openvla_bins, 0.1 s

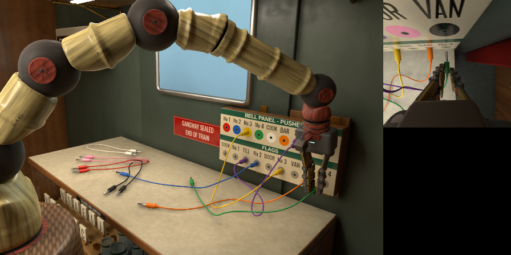R 342 164 825, 14 91 39, 72 18 -67, 14. Base. Camera 486, 1 -97 -25

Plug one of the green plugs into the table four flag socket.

130 128 130 127 127 128 0 128 128 128
